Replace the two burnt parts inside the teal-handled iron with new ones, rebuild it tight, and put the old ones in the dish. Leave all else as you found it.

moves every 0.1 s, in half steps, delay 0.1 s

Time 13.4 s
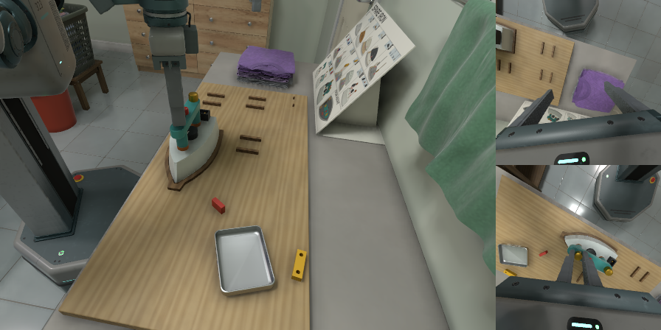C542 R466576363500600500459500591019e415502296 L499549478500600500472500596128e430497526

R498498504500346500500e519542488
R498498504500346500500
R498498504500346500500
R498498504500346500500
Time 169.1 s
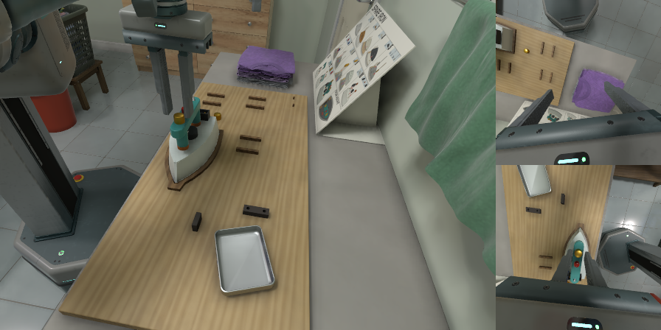C542 R466572364500600500400500498030e423519292 L499549478500600500472500596128e430497526

R498498501500354500500
R498498501500354500500e507512500
R497498502500354500500
R497498502502354499500
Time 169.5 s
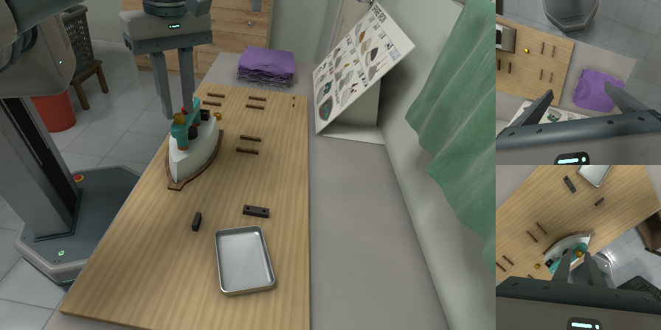C542 R467572364500600500431500427030e424520292 L499549478500600500472500596128e430497526

R497498502502354499500
R498498501502354499500
R498496501500354500500e507508500
R498498501500358500500
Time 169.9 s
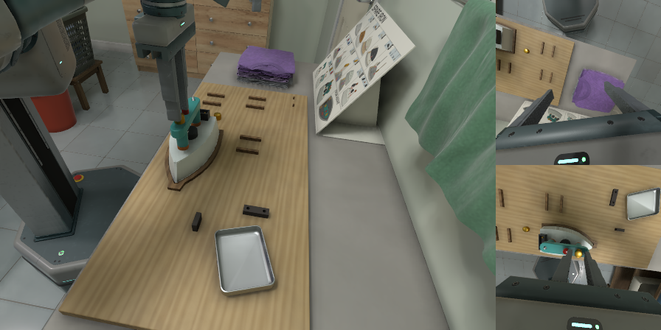C542 R466572364500600500504500400030e424521292 L499549478500600500472500596128e430497526

R498510501500382500500
R496520500500412500500
R496520500500448500500
hold
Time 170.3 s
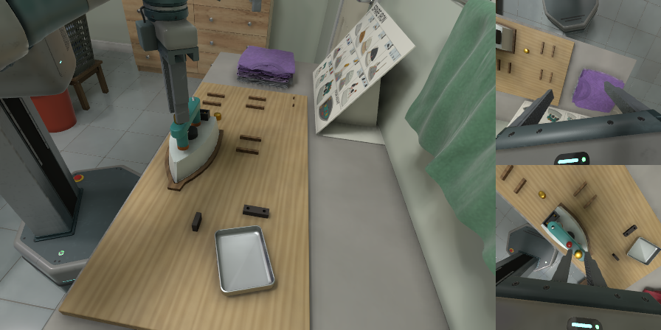C542 R466575364499600500556500417030e424523292 L499549478500600500472500596128e430497526

R498504501
R498500501499498498470
hold
hold
